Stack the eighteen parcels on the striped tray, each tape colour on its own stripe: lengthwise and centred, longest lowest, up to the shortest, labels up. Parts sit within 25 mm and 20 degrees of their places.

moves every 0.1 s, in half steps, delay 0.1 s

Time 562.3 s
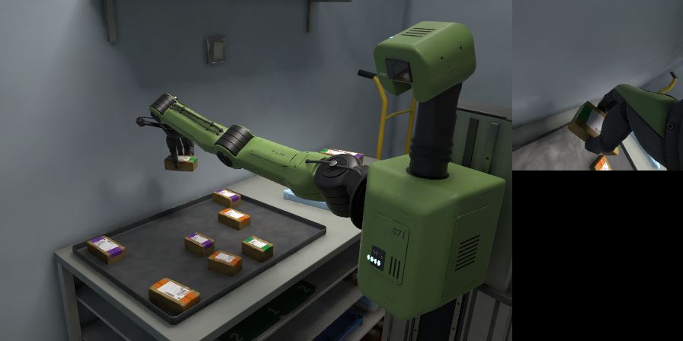C520 R442613593510600500513499599049t515513624i521577626m504577625r487577621e491579522

R500498500500500500500 B482500484
B469501470
R511498508 B457502457
B447503449
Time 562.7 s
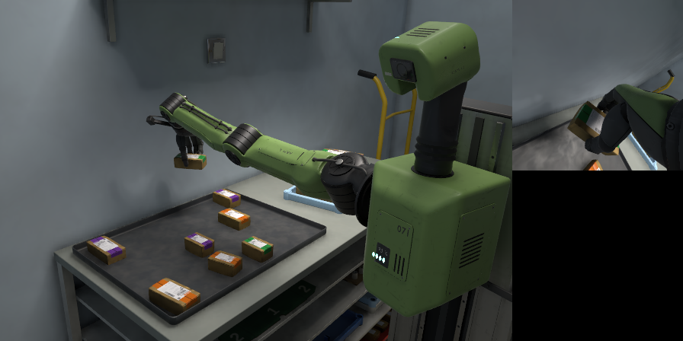C520 R449613599510599500515498599049t515513624i521577626m504577625r487577621e500579529

R506498503 B440503445
B437504442
B436504441
B437504443
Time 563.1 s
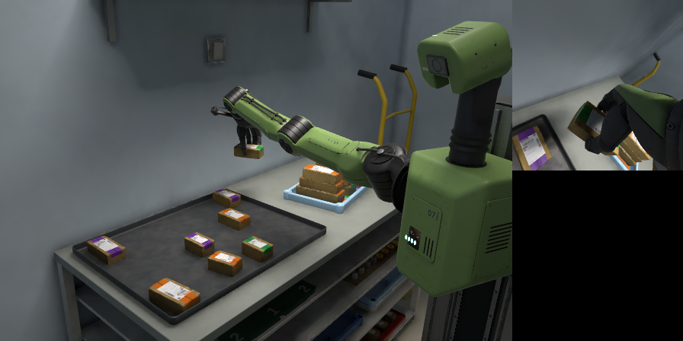C520 R496613630510599498530499595049t515513624i521577626m504577625r487577621e538579554

B441503448
B448503453
B458502462
R494498497 B470501473
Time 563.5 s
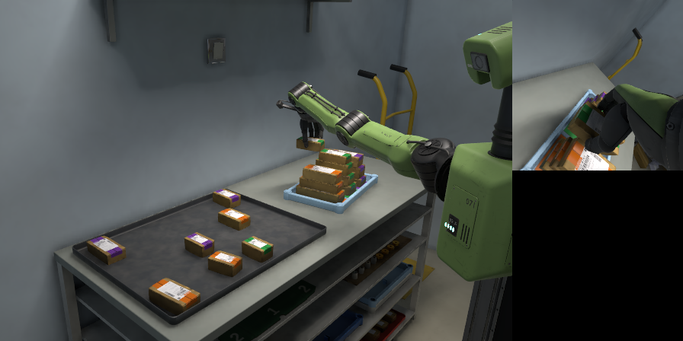C520 R560613657509600496547499588049t515513624i521577626m504577625r487577621e580579573

B482501486
R490498494
hold
hold
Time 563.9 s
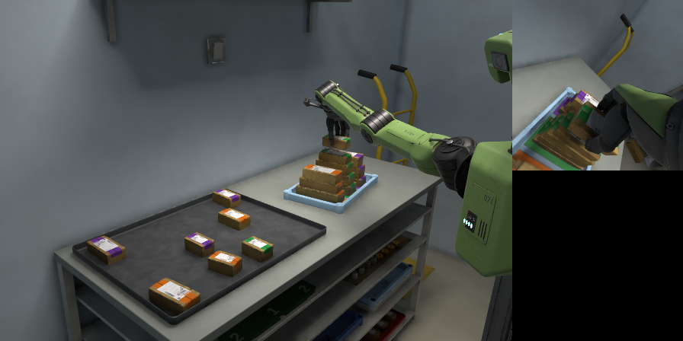C520 R579613663509600496552499586049t515513624i521577626m504577625r487577621e595579577

hold
hold
R508510502500502500500
R512524505499502498500
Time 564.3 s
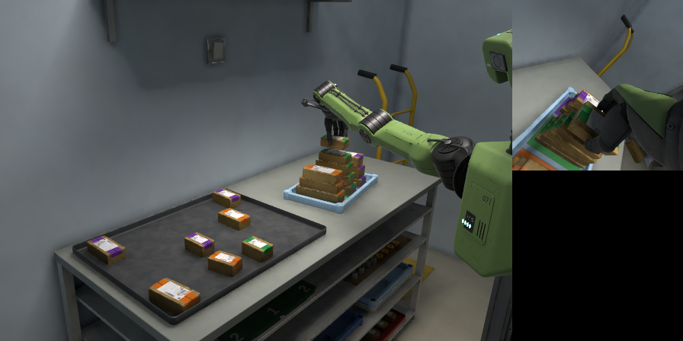C520 R578613662509600496552499586049t515513624i521577626m504577625r487577621e594579577

R509530504497502499500
R503528501
R500522500
R499514498
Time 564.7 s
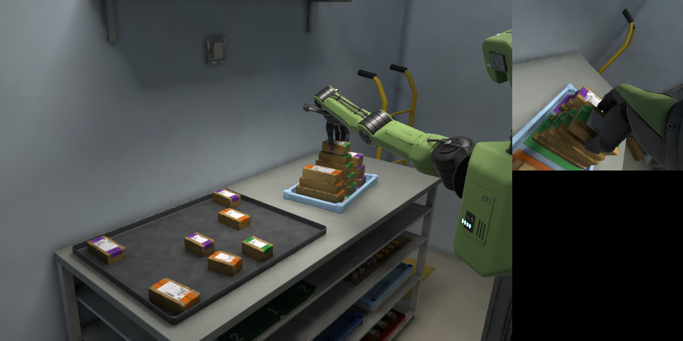C520 R580618663509599495553500585049t515513624i521577626m504577625r487577621e594579577

R499508498
hold
R497506499499500498500
hold
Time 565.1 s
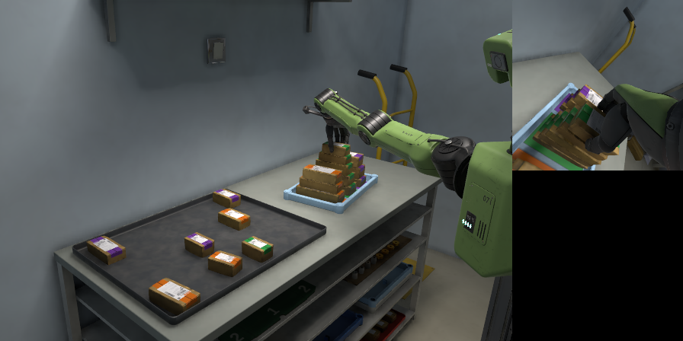C520 R580620663509599495553500585049t515513624i521577626m504577625r487577621e593580577

Rt500513499i500493499m501496500r500498500
R500504500t500504500i500498500m500499500r500499500
Rt500499500i500501500m500501500r500501500
R499502503500500500500t500498500i500502500m500502500r500502500
R498498501t500497500i500503500m500503500r500504500
R500482500t500496500i500504500m500504500r500505500
